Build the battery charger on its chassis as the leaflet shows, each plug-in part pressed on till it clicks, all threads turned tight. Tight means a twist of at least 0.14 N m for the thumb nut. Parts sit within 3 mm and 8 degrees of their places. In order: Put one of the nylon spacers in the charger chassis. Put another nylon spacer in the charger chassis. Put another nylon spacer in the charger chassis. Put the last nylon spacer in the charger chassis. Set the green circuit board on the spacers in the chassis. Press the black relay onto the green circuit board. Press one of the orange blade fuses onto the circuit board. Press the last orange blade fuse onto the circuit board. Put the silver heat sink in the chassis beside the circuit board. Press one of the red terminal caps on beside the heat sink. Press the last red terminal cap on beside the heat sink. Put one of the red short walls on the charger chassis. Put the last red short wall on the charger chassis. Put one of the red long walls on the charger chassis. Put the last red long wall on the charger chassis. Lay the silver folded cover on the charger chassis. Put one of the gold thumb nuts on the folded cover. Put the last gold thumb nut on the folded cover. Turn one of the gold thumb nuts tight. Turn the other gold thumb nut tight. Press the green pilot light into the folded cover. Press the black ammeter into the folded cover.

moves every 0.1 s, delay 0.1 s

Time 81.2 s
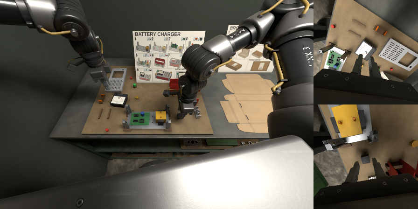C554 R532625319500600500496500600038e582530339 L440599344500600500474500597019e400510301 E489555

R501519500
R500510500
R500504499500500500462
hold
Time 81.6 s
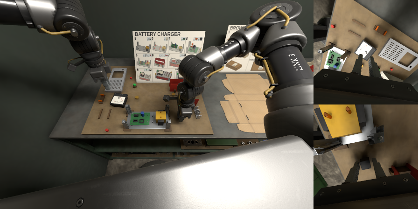C554 R532631319500600500496500600038e581535340 L440599344500600500474500597019e400510301 E489555

hold
hold
hold
hold
R500496500
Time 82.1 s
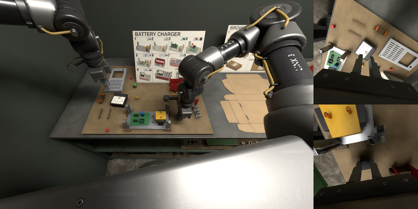C554 R532631319500600500496500600025e581535340 L440599344500600500474500597019e400510301 E489555

R499479500
R498460500500498500500e505462490
R491449498500491500500e499453487
R480450496500483500500e488456488
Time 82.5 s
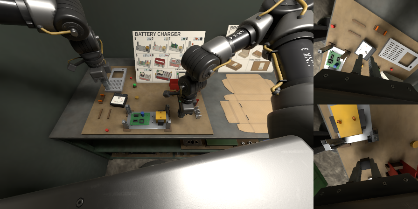C554 R530617319500600501491499600025e582522336 L440599344500600500474500597019e400510301 E489555

R466467494499472500500e470472494
R457486494499463499500
R451497493500458500500
R450500493500457500500
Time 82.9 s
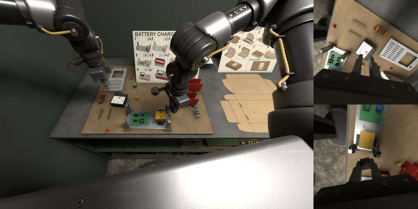C554 R515609316501600500447500585025e567515336 L440599344500600500474500597019e400510301 E489555

R452500492500458501500
R452500491500458501500e452498495
R452500491500457501500
R453502493501459500500
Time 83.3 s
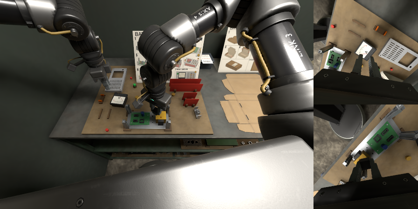C554 R493609313500600500406501533025e547515334 L440599344500600500474500597019e400510301 E489555

R459514494500464501500
R467526495500472501500
R482528497500483501500
R494522499
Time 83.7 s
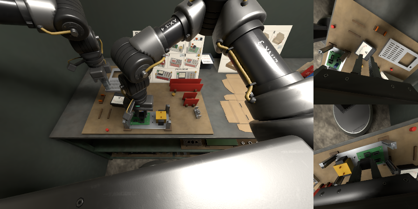C554 R482617311500600500400500501025e532521332 L440599344500600500474500597019e400510301 E489555

R501511500
R501504500
hold
R500500500
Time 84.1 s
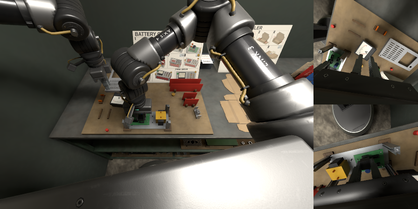C554 R481620311500600500400500500025e531523333 L440599344500600500474500597019e400510301 E489555

hold
hold
hold
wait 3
R500504500500499500500
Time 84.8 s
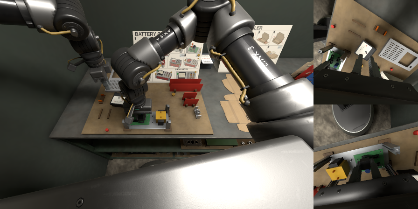C554 R481620311500600500400500500025e532523333 L440599344500600500474500597019e400510301 E489555

R500508501
R500509501
R500507500
R500506499
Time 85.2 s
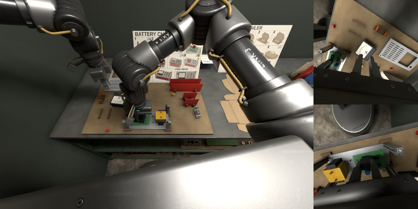C554 R481623311500600500400500499025e531526334 L440599344500600500474500597019e400510301 E489555

R500507500
R500508500
R500509500
R500510500
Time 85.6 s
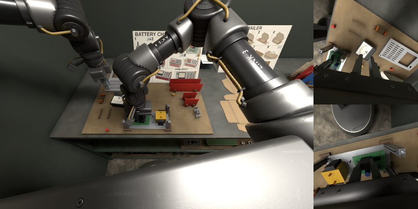C554 R481624312500600500400500499025e531527334 L440599344500600500474500597019e400510301 E489555

R500511500e497504500
R500509500e496503499
hold
hold
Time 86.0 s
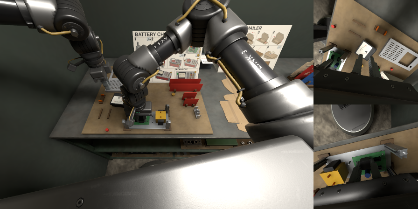C554 R481625312500600500400500499025e530526334 L440599344500600500474500597019e400510301 E489555

hold
R500504500
R500500500500500500510
R500499500500500500508
hold
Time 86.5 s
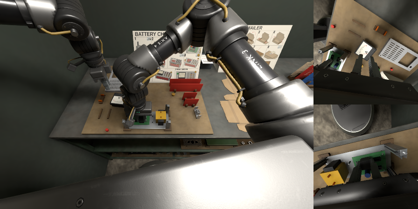C554 R481625311500600500400500499033e530526333 L440599344500600500474500597019e400510301 E489555

hold
R501496500 L498501500500501500500
R503481502 L486512501500505500500
R507466507 L472525502500509500500
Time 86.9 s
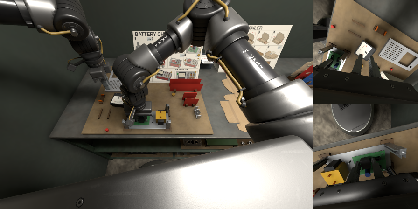C554 R482622311500600500400500499033e531524333 L438600344500600500477500597019e398511301 E489555

R517463518 L460533502500511500500
R529470529 L457535502500512500500
R538477537 L459536502500512500500e477519495
R541481539 L466534502500511500500e480520496
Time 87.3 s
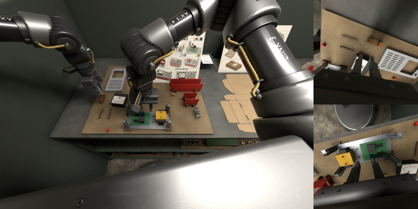C554 R492609322500600500400500499033e547515334 L422614345500600499493501600019e390519300 E489555

R541482539 L478527501501507500500e485521499
R539482538 L489518500e490520501
R538482537 L497509499
R536484534 L500503500
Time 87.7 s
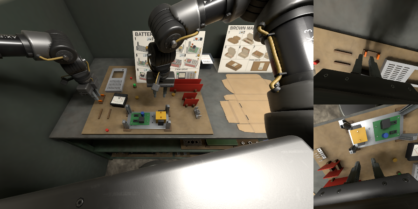C554 R508602337499600500400499499033e566511334 L416623345501600500499500600019e385526299 E489555

R529488527
R519492518e515493495
R509496509e505495497
hold
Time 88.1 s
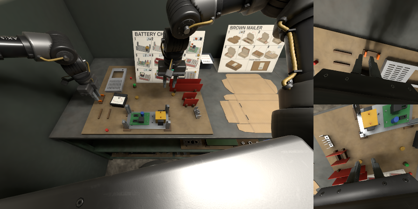C554 R516598345499600500400499499033e573509332 L416623345500600500499500600019e384526299 E489555

hold
hold
hold
hold
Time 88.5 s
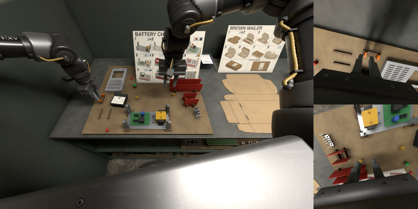C554 R516599345500600500400500499033e573509332 L416623345500600500499500600019e384526299 E489555

hold
hold
hold
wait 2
L501510500
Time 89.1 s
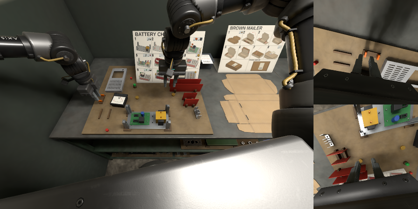C554 R516599345500600500400500499033e573509332 L416623345500600500499500600019e384526299 E489555

L501519500
L500521500
L500515500
L500507500
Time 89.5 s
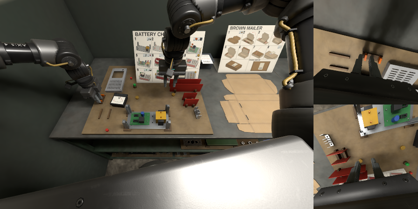C554 R516599345500600500400500499033e574509332 L416630345500600500499500600019e385531301 E489555

L500502499
hold
L500500500500501500481
hold
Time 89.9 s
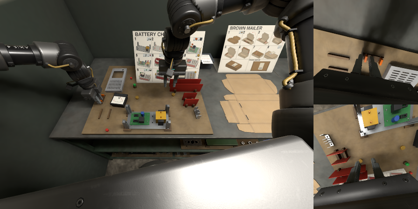C554 R516599345500600500400500499033e574509332 L416630345500600500500500600019e385531301 E489555

L500500500
hold
hold
hold
